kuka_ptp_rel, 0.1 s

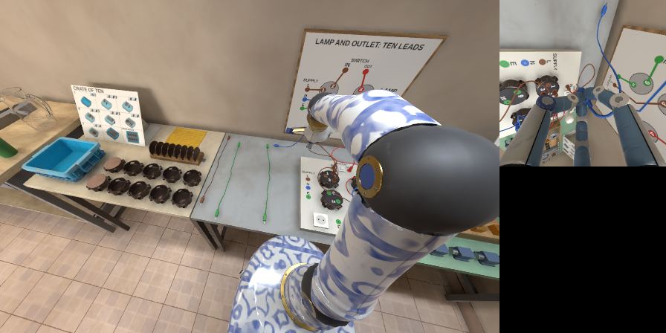R joints -36 8 -29 111 -18 36 44, 557 12 258, 49 -18 -85, 78 -35 52, 3, tips 0 -5 142, 12 3 146, -11 4 145. Torso joints 519. Base. Head 12 52. Camera 14 166 717, 61 12 -78, 20 -98 0

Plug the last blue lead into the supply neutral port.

PTP_REL {A1 -6.07, A2 1.82, A3 -5.16, A4 3.79, A5 -4.66, A6 -1.40, A7 11.05}
GRIP(8.8)
